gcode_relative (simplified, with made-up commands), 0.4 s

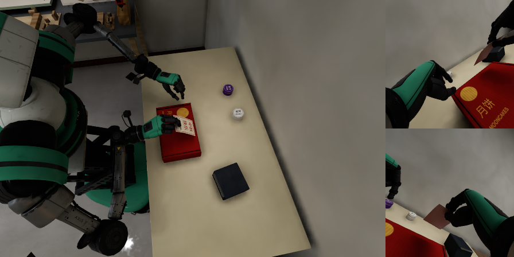R 462 -40 195, 86 4 -51, 51 2 86, 0, tips 15 41 123, 24 52 125, 6 51 125, -10 42 56, -22 42 51. L 497 125 142, 35 -46 -81, -80 30 -52, 5, tips 15 -32 125, 15 -61 125, 6 -43 74, -10 -40 66, -21 -39 59. Base. Camera 455 -387 854, 9 43 -90, 98 -19 1

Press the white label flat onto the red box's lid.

T1 G91 G1 X-19.1 Y32.4 Z-2.9 A-0.5 B1.0 C-1.2 S0.0
T2 G91 G1 X0.0 Y0.0 Z0.0 A0.0 B0.0 C0.0 S5.1
